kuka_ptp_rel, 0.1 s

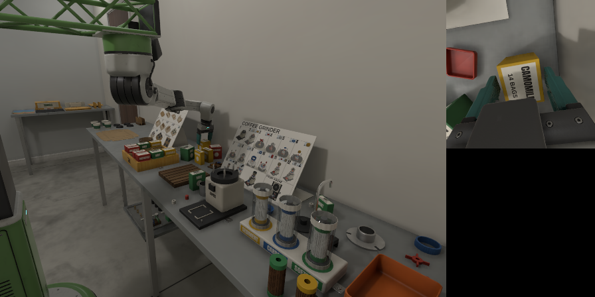R joints -48 76 77 18 -63 -75 -61, 890 432 69, 0 21 -98, 100 -2 0, 72. Torso joints 442. Base. Camera 75 -808 483, 59 75 -30, 79 -62 1

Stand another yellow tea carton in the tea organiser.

GRIP(55.2)
